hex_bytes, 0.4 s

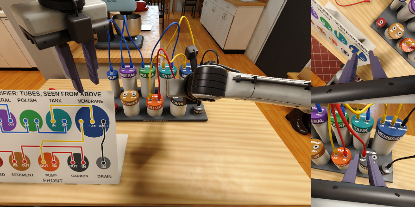R 85 338 427, -7 67 74, 100 4 7, 25. L -168 202 292, -15 98 13, 63 0 77, 32. Base. Head 0 43. Camera 509, 0 68 73, 100 0 0

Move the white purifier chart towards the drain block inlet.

9837D5430CC79D9665A8BC0D7E980883E4812B2C0B800800800800800
